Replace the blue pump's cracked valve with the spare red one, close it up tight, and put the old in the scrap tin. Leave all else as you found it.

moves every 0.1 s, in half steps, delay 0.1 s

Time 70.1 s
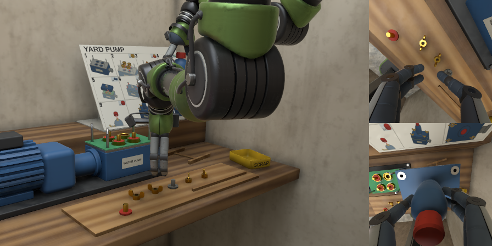C512 R498523544500600500572500569049t500463645i512530647m488529647e562487488 L488575462500600501499499600025t500522645i512479646m488479647e519512365

L438500391498480502500
L443504394498482502500
L453518415498486500500
L468532439500490500500
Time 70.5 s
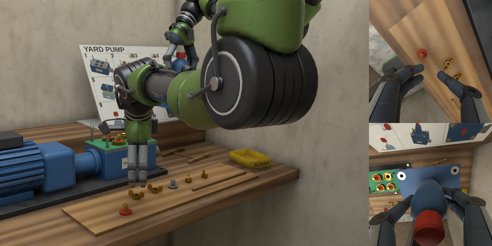C512 R498523544500600500572500569049t500463645i512530647m488529647e562487488 L477575444500600501488499599025t500522645i512479646m488479647e525511354

L484528468
L494516485
hold
hold
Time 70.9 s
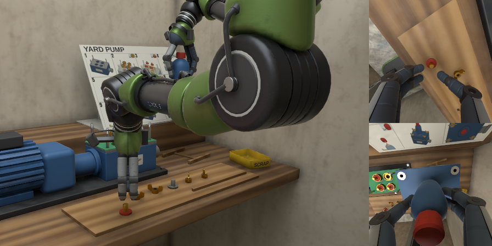C512 R498523544500600500572500569049t500463645i512530647m488529647e562487488 L474579439500600501484499599025t500522645i512479646m488479647e527511351

hold
L500516498
L500532500
L500544500498498500500
L500542502
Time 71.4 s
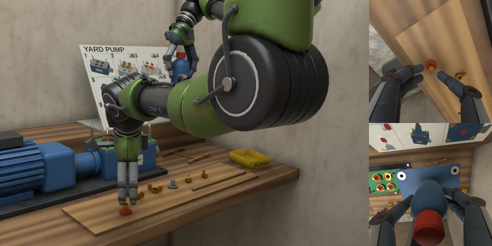C512 R498523543500600500572500569049t500463645i512530647m488529647e562487488 L474583439500600500484500599025t500522645i512479646m488479647e527511352

L500528500
hold
hold
hold
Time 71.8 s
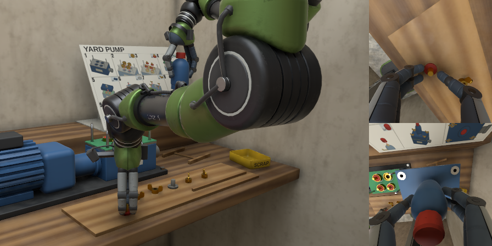C512 R498523544500600500572500569049t500463645i512530647m488529647e562487488 L474588439500600499484501599025t500522645i512479646m488479647e526511353

Lt500496500i500504500m500505500
L500496498i500505500
Lt500496500m500505500
L500498498t500496500i500505500m500506500
Lt500496500i500505500m500505500
